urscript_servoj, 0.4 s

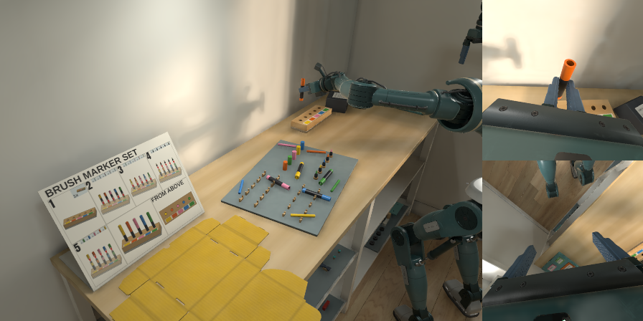R joints 114 30 -68 105 -59 115 -94, 337 -103 377, 0 0 -100, 0 100 0, 110. L joints 104 69 -114 90 31 -43 -101, 633 507 207, 83 37 -43, 40 -92 -1, 16. Torso joints 354. Base. Camera -799 1207 795, 82 -23 -53, -27 -96 0
servoj([1.9838, 0.5229, -1.1826, 1.8252, -1.0233, 2.0103, -1.6399]) # right
rq_move(0) # right
servoj([1.8205, 1.2031, -1.9978, 1.5736, 0.5330, -0.7588, -1.7711]) # left
rq_move(219) # left
set_torso([0.354])
set_base([0.000, 0.000, 0.0000])

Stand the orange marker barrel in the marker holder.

servoj([1.9858, 0.5204, -1.1825, 1.8260, -1.0218, 2.0100, -1.6363]) # right
servoj([1.8223, 1.2101, -1.9985, 1.5767, 0.5355, -0.7484, -1.7799]) # left
rq_move(254) # left
set_base([0.032, -0.046, -0.0004])
